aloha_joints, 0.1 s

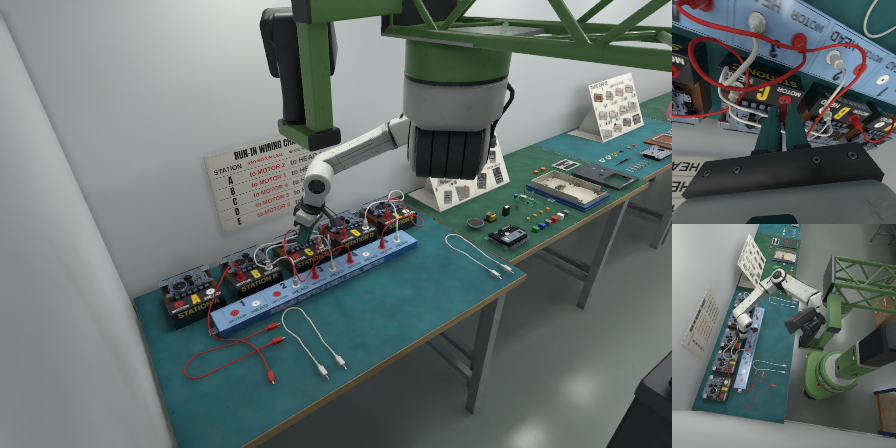R joints 47 80 -117 89 -108 46 -160, 838 28 136, 27 17 -95, -53 85 0, 12. Torso joints 537. Base. Camera -74 448 812, 73 -43 -53, -54 -84 -5
[0.814, 1.399, -2.035, 1.560, -1.878, 0.806, -2.797, 0.13, 0.537, 0.000, 0.000, 0.000]

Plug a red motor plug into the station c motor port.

[0.947, 1.304, -2.033, 1.655, -2.171, 0.623, -2.670, 0.00, 0.535, 0.000, 0.000, 0.000]
